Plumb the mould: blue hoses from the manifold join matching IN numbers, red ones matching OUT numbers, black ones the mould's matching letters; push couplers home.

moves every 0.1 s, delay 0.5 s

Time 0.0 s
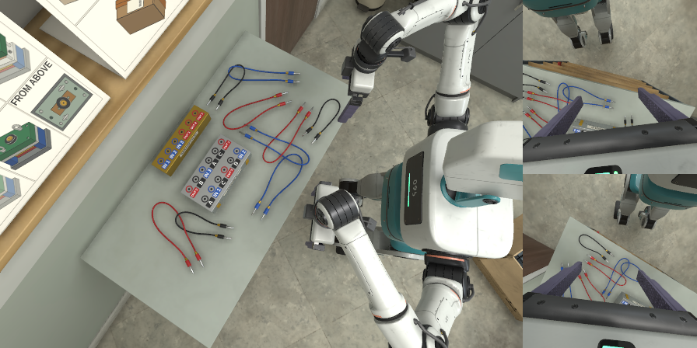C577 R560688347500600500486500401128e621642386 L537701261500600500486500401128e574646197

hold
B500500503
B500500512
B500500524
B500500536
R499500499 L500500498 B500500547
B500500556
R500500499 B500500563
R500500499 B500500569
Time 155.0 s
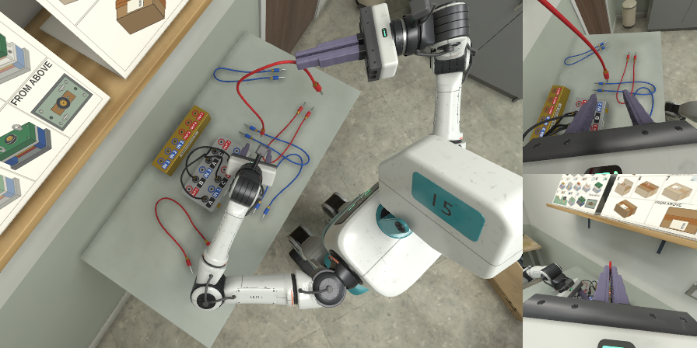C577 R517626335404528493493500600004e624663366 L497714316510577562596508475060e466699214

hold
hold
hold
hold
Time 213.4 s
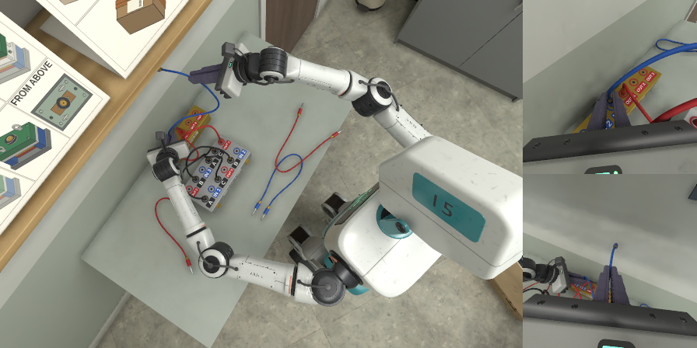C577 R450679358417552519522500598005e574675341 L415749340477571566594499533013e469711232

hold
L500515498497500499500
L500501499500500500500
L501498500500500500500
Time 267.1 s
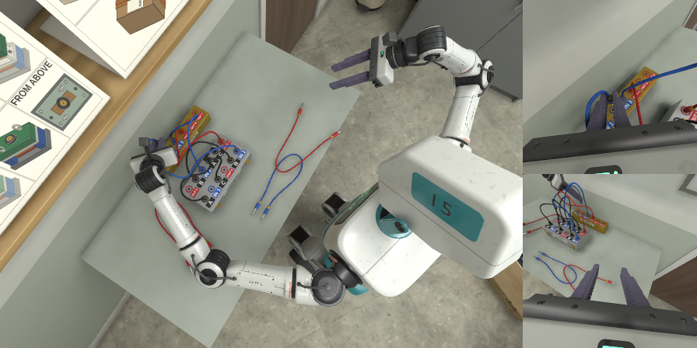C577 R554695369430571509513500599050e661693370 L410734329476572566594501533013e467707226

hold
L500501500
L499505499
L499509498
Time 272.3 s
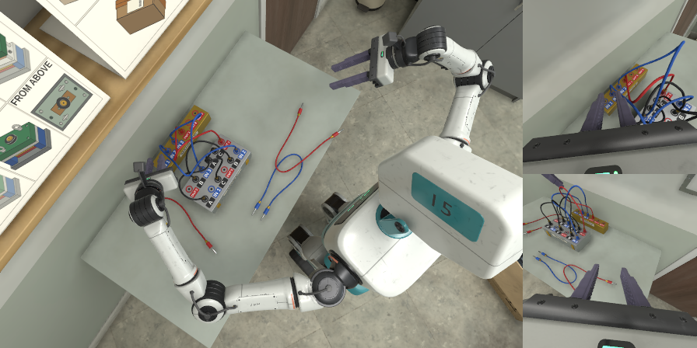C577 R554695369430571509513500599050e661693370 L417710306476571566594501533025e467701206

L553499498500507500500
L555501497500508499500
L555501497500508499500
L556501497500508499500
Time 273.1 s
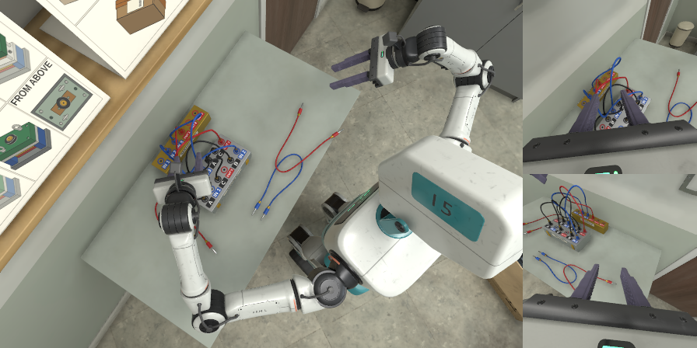C577 R554695369430571509513500599050e661693370 L451695303486571569598501519050e468696201

L518500499500503499500
L508500499
hold
L500500500500501500500
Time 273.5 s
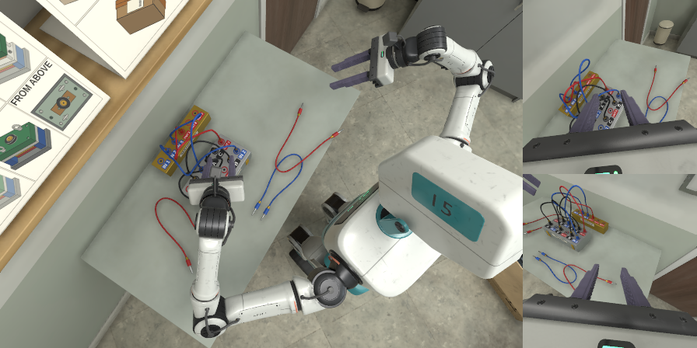C577 R554695369430571509513500599050e661693370 L473695302494571570600501508050e469696198

hold
hold
B500500501
B500500507
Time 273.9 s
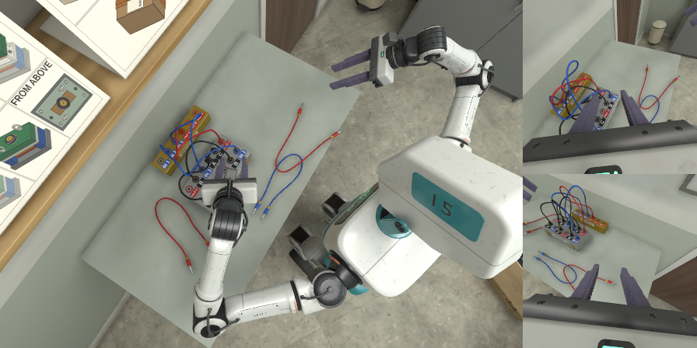C577 R554695369430571509513500599050e661693370 L480695301496571570600500505050e469696198

B500500519
R499500499 B500500533
R498500499 L499500499 B500500545
B500500555
B500500564
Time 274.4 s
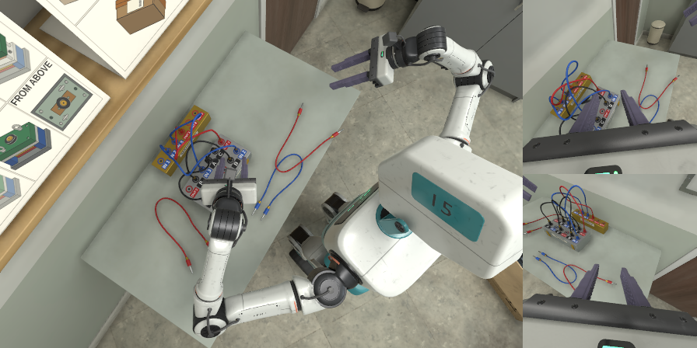C577 R554695369430571509513500599050e661693370 L480695301497571571600500504050e469696198

L500500499 B500500570
B500500573
R500500499 B500500573
B500500571
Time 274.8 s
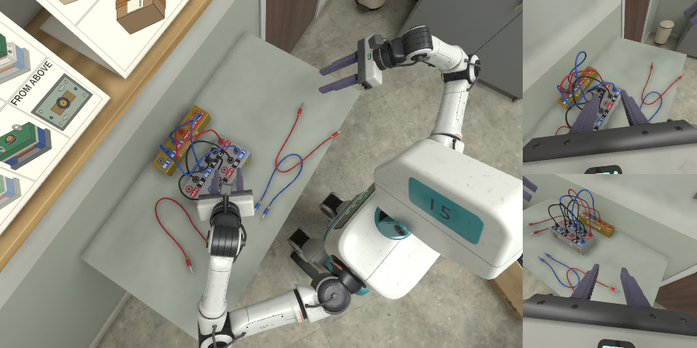C577 R543695364429571503504500600050e649693375 L476695290490571570599500513050e474696187

R500500500 B500500567
B500500560
B500500551
L500500501 B500500540
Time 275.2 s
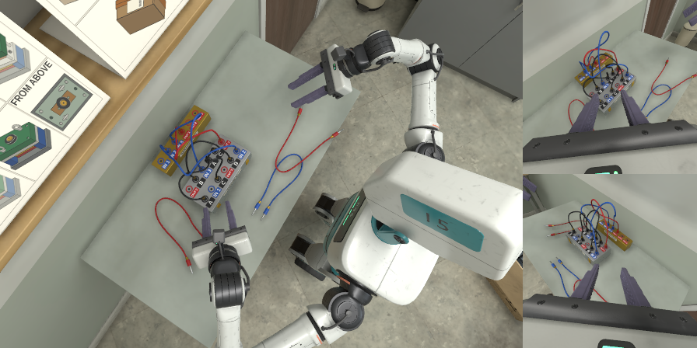C577 R520695350430571488483500599050e621693383 L469695264476571566594500534050e489696162

R501500501 B500500527
L500500501 B500500513
R501500502 L500500502
hold
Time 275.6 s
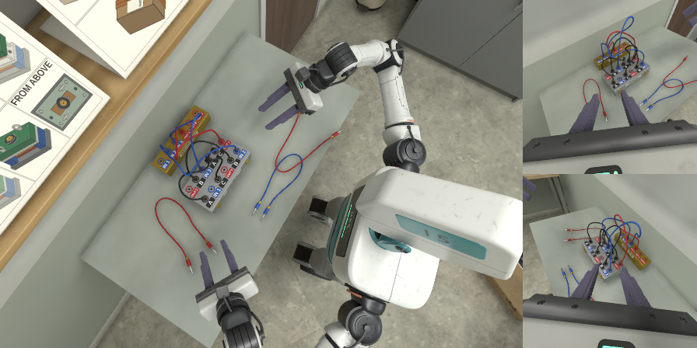C577 R500695332434571474463500593050e593692385 L469695237463571560585500552050e509696142

hold
hold
R501501500
R504504503500499499500
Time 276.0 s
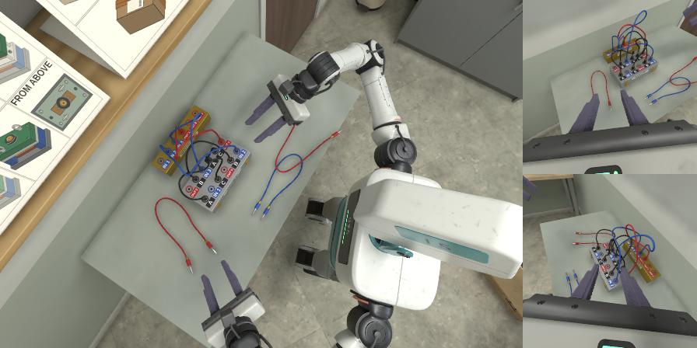C577 R493695323437571468455500589050e581693384 L470695226458571557580500560050e519696134

R508508506501498499500
R514515512502497498500
R521523518502496497500
R528530522503494496500
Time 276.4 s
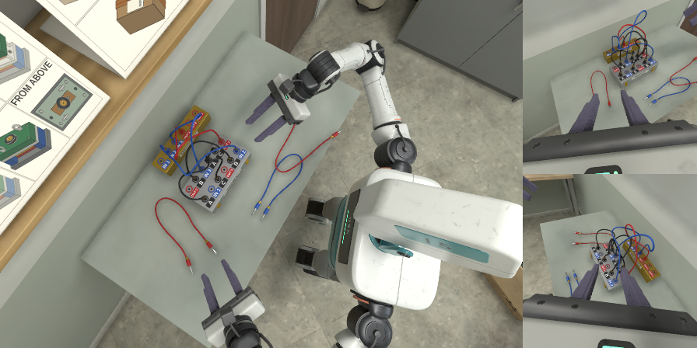C577 R493695324437571468455500589050e581693385 L470695227458571557580500560050e518696135

R531533525503493495500
R532534526503493495500
R533535526504493495500
R533535526504493495500
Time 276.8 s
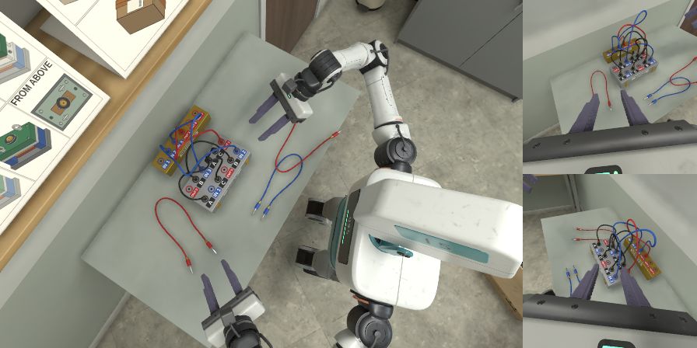C577 R497699326439572468453500588050e586694386 L470695226458571557580500560050e518696135

R532534526503493495500
R532534527503493495500
R532534526504493495500
R529531523504494495500e523499491
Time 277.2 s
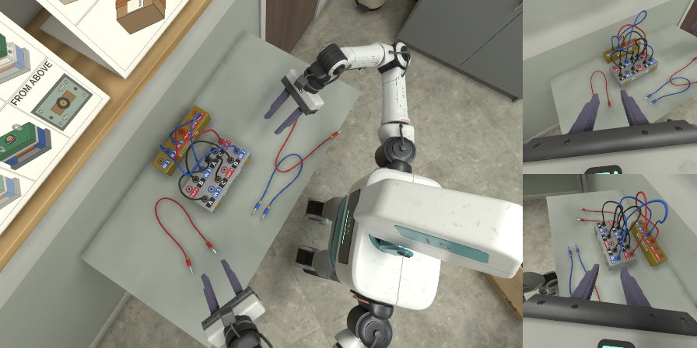C577 R510713337447577465445499583050e606698387 L470695227458571557580500560050e518696135

R525526520503495496500
R517518515502496497500
R511512509
R505506504501499498500
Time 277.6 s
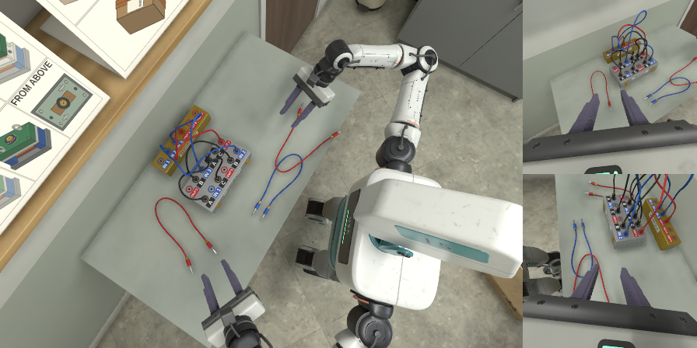C577 R524728349456582464436499577050e625696382 L470695227458571557580500560050e518696135

R502501501501500499500
hold
hold
R496507497500500500480
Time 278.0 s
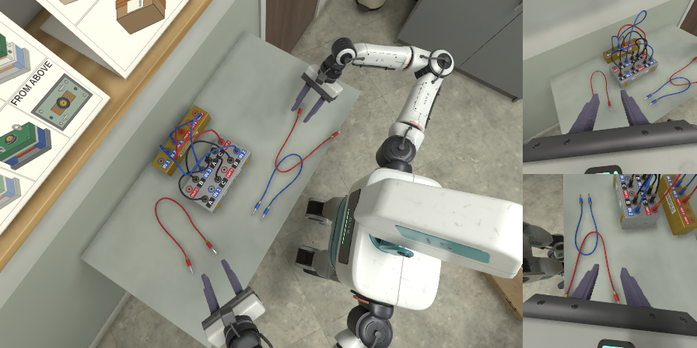C577 R535739358463586464430500571050e633695379 L470695227458571557580500560050e519696135

R492517493
R487530488
R483540484
R484544484
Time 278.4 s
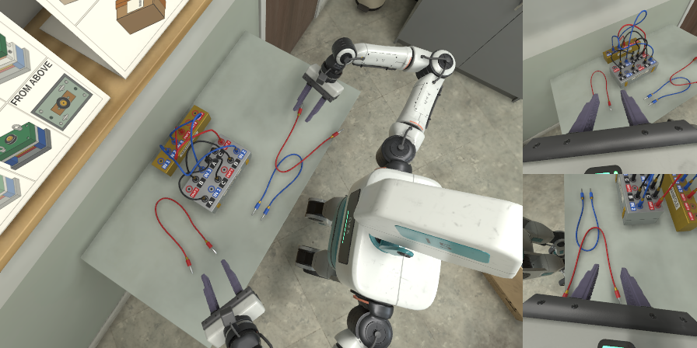C577 R536741359464587465430500571050e634695378 L470695227458571557580500560050e519696135

R488542488
R493534493
R496526496
R498517499
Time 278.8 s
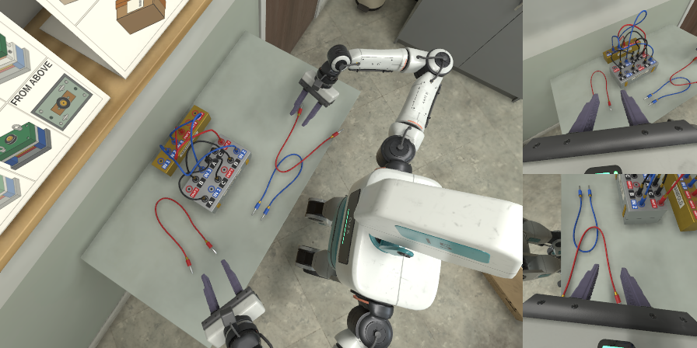C577 R533748356465587465430500571049e632695379 L470695227458571557580500560050e519696135

R500509500
hold
hold
R500502500500500500470
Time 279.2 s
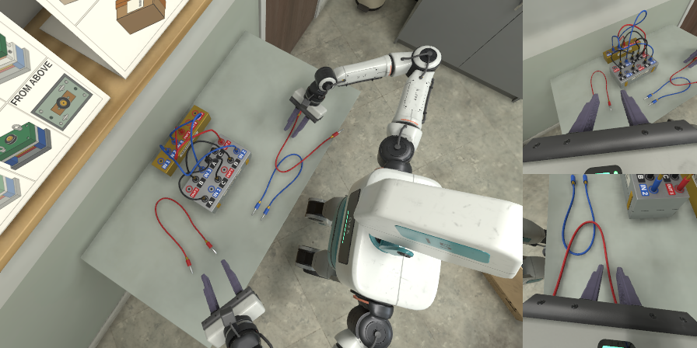C577 R527766350465587464430501571030e625696382 L470695227458571557580500560050e519696135

hold
hold
hold
hold
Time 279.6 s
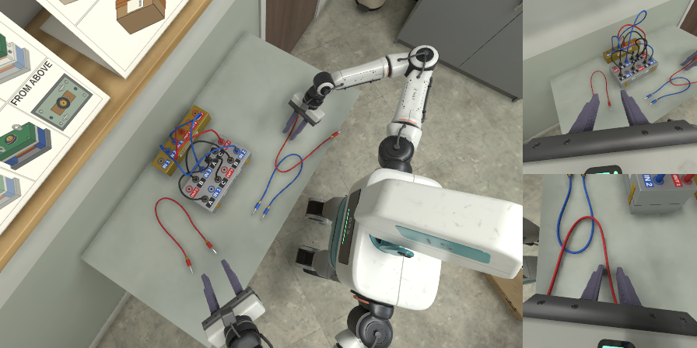C577 R527770350464586465430500571030e624696383 L470695227458571557580500560050e519696135

hold
hold
R499502501
hold
hold
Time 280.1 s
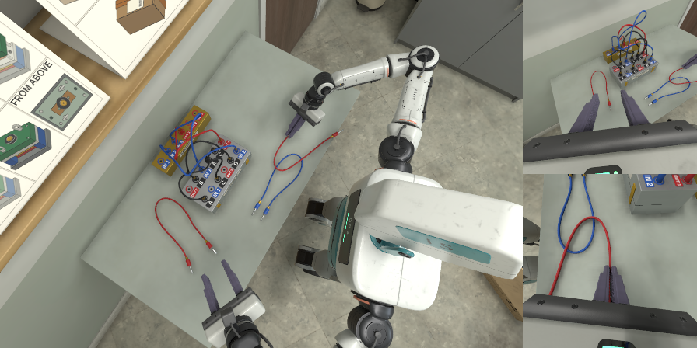C577 R527770350464586465430500571005e624696383 L470695226458571557580500560050e519696135

R499500501
R499497500
R499492499
R499486497499500501500
R499480496498500502500
R499476496498500502500
R499472494497500502500
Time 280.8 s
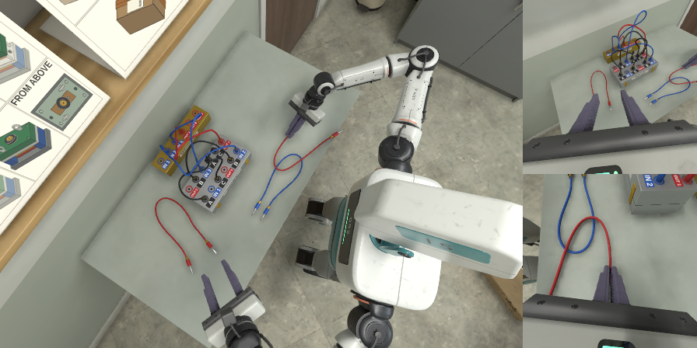C577 R527770350464586465430500571005e624696383 L470695226458571557580500560050e519696135

R498468492497500503500e507503498
R498463490496501504500
R497458488496501504500
R497453487495500505500
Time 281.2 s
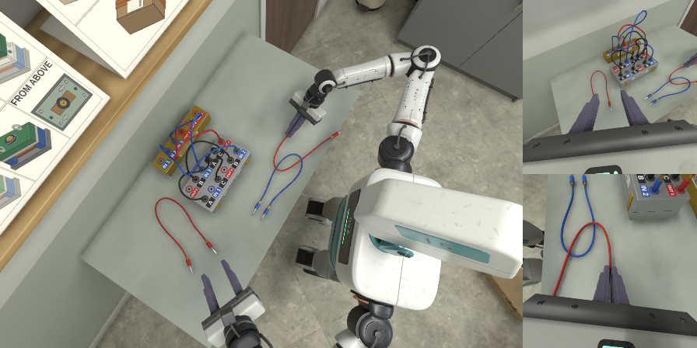C577 R527765349463585464430500571005e625695382 L470695227458571557580500560050e519696135

R497450486495500505500
R497448484495501505500
R496446482494500506500
R496446481494500506500
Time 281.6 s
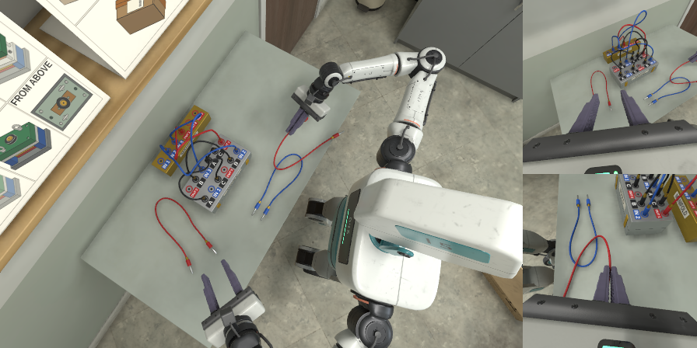C577 R526751346459582460431500572005e629696381 L470695227458571557580500560050e519696135

R496446481494501506500
R496446481494501506500
R496446480494500506500
R496446480494500506500
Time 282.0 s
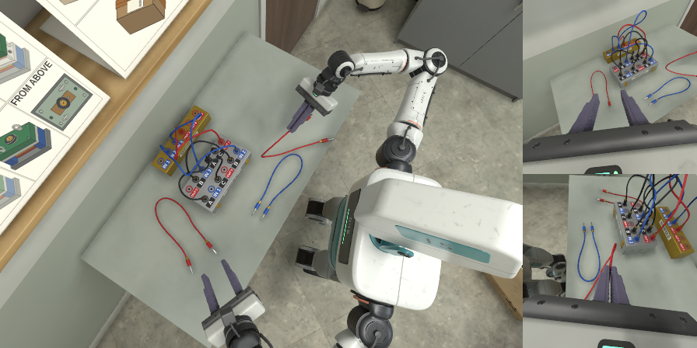C577 R525729339452576456431499573005e629696381 L470695227458571557580500560050e519696135

R495446480494501507500
R494448480494501507500
R492450479495501506500
R488451478495501506500
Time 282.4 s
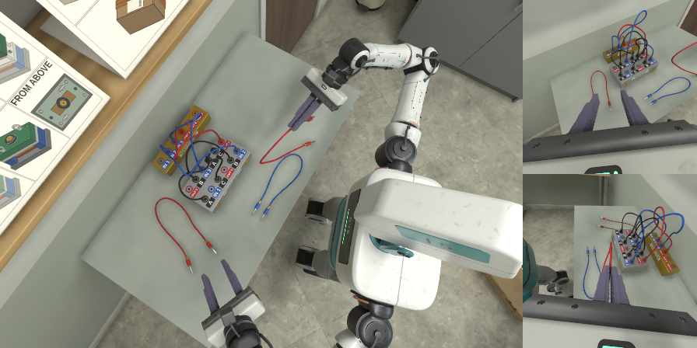C577 R523705331446567450432500574005e623696383 L470695227458571557580500560050e519696135

R485453478495501506500e457483498 L500501500500500500506
R482455477495501506500e462480495 L501503502500501500500
R479457476495501506500 L502505506500502500500
R476461475495501506500 L504510511500505500500
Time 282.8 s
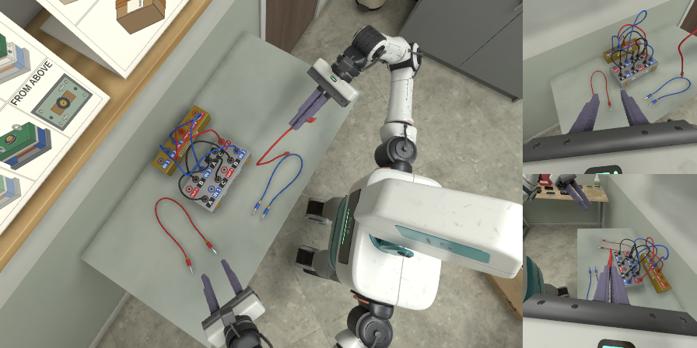C577 R522681322439558445433500574005e609695386 L470695227458571556580500560050e519696135

R473463475495501506500 L505516517500507500500
R470465475495501506500 L507522523500509500500
R468468475496502505500 L509526528501511500500
R468472476496502505500 L510528529501512500500
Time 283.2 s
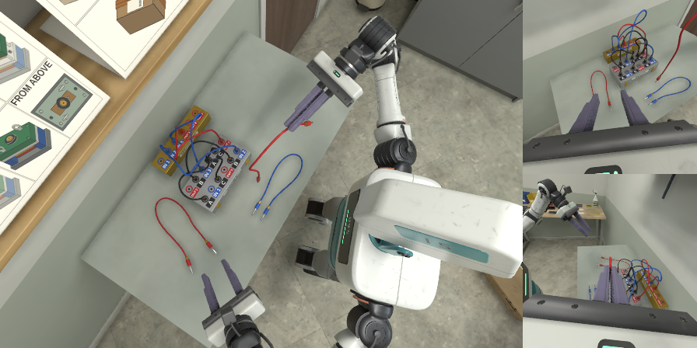C577 R516660312434549443434500575005e589688385 L470695227458571557580500559050e518696135

R470476478497501504500 L510528529500511500500
R472479481497501504500 L509524525500509500500
R475482483497501504500 L507518519500508500500
R479485485498501503500 L504511512500506500500
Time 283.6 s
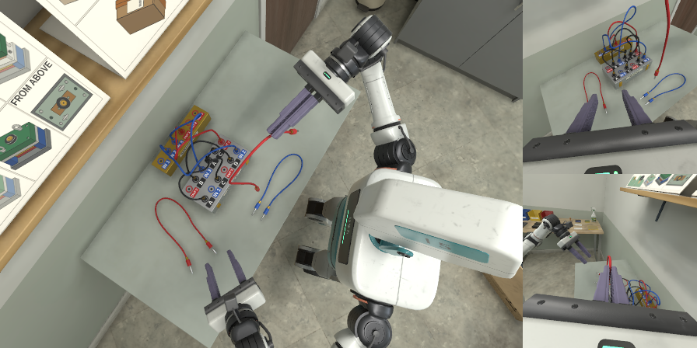C577 R504644301430540440435500576005e573678379 L473702234464571560586501551056e517699136

R482487487498501502500 L502507507
R486489490498501502500 L501503503
R489492492499501502500 L501501501
R493495495
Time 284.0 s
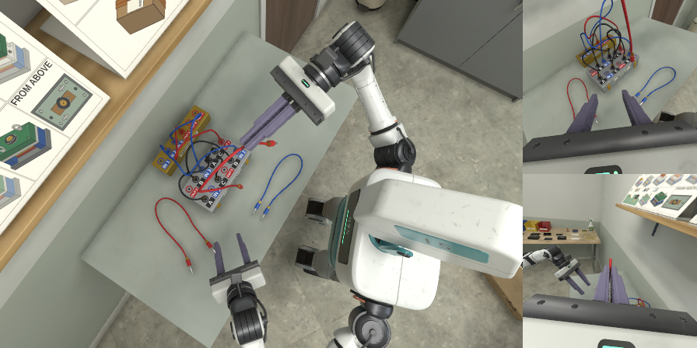C577 R491633291427533440436500577005e562670371 L476714247474571566593500537056e513705140

R496497497499500501500
hold
L500500500500501500500
hold
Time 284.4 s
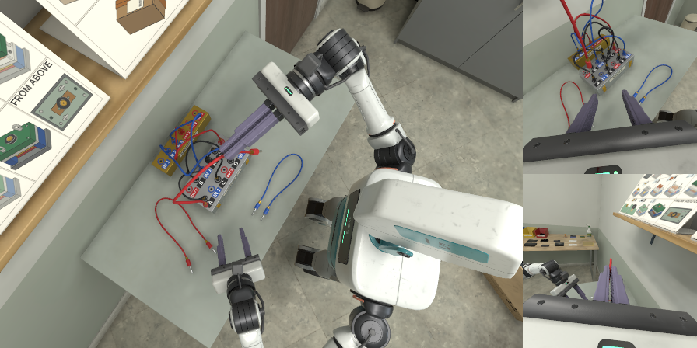C577 R482627285426529440437500578005e556667365 L478718250478571567595500531056e512706142

hold
hold
hold
hold
